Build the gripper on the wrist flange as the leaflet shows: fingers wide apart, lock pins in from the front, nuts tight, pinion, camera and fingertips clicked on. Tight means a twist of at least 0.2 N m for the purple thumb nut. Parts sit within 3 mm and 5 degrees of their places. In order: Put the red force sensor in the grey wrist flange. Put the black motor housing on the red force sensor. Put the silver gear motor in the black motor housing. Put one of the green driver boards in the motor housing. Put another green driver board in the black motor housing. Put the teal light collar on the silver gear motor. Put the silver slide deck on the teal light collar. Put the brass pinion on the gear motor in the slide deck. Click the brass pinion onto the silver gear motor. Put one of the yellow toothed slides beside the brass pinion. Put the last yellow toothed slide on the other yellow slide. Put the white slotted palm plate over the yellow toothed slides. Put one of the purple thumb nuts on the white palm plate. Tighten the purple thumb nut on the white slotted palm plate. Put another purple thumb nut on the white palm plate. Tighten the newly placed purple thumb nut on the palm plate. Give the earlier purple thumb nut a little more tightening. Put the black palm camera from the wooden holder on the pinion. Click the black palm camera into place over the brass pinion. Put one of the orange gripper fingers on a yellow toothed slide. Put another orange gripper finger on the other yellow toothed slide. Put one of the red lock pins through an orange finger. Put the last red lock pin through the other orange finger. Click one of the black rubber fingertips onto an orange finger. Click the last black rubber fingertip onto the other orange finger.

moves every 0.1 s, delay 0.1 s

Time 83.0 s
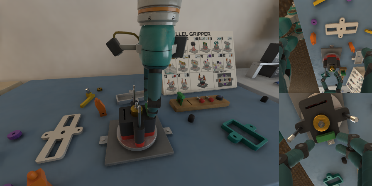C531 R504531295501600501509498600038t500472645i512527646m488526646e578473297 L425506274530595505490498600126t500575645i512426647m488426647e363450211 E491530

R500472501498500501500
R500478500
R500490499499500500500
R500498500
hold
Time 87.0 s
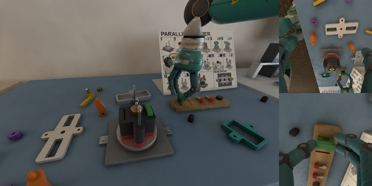C531 R534546327500600499461501592029t500477645i512521646m488524647e597478289 L425506274530595505490498600126t500575645i512426647m488426647e363450211 E491530

Ri500497499m500492498
R500499500t500506499
R500496500
R500492500i500499500
R500489500
R500486500
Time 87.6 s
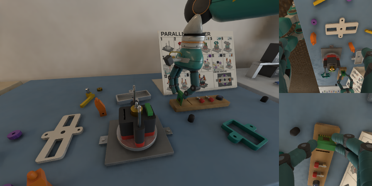C531 R534544327500600499461501592027t500477645i512518645m488524647e598477289 L425506274530595505490498600126t500575645i512426647m488426647e363450211 E491530

R500483500
R500482500
R500484500t500506498m500491498
R500491500
hold
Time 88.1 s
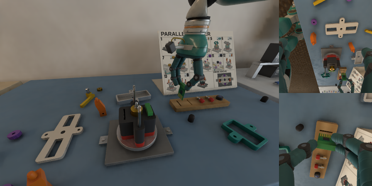C531 R534536327500600499461501592027t500477645i512518645m488525647e598473289 L425506274530595505490498600126t500575645i512426647m488426647e363450211 E491530

R500500500
hold
R499498500
R498488499
R496477497
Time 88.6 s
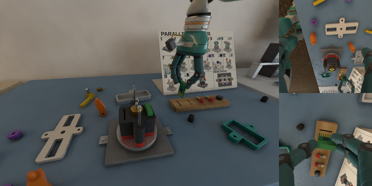C531 R533533327501600499461501592027t500477645i512518645m488525647e598472290 L425506274530595505490498600126t500575645i512426647m488426647e363450211 E491530

R493465493
R489458487501499499500
R483460480
R479467473
R475478466
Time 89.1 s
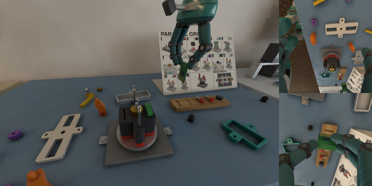C531 R526514318501600500460500592027t500477645i512518645m488525647e595463291 L425506274530595505490498600126t500575645i512426647m488426647e363450211 E491530

R473487462
R471494460e481494508
R469498462500499499500
R464500466
R460501473
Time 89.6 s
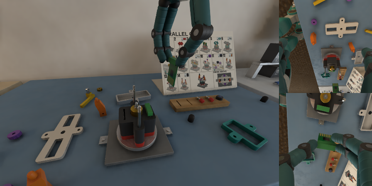C531 R510510298503600501459500591027t500477645i512518645m488525647e583461296 L425506274530595505490498600126t500575645i512426647m488426647e363450211 E491530

R456504486500500500500
R455508496
R462517498
R472525497501499500500
R484526496
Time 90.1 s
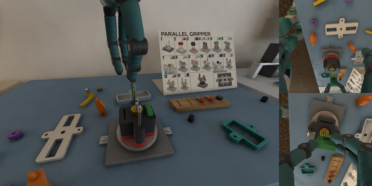C531 R489517293504600501459500591027t500477645i512518645m488525647e561465300 L425506274530595505490498600126t500575645i512426647m488426647e363450211 E491530

R492520496
R497511498
hold
hold
hold
R500503499
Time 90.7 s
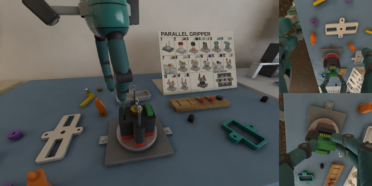C531 R487523292503600502459500591027t500477645i512518645m488525647e559468300 L425506274530595505490497600126t500575645i512426647m488426647e363450211 E491530

R500505499
R500505500500501500500
R500503500
R500502500
hold
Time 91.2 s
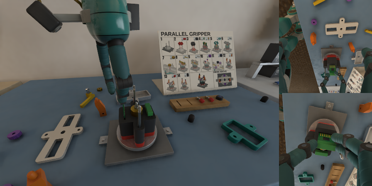C531 R487525292504600502459500591027t500477645i512518645m488525647e559469300 L425506274530595505490498600126t500575645i512426647m488426647e363450211 E491530

hold
hold
R499502500
R499503500
R500504500
hold
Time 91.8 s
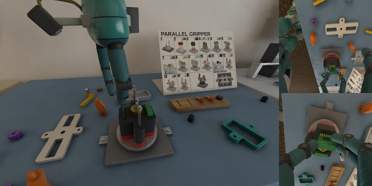C531 R486526292503600502459500591027t500477645i512518645m488525647e559470300 L425506274530595505490498600126t500575645i512426647m488426647e363450211 E491530

hold
R500501500
R500499500
R501498500
R501498500
R500498500
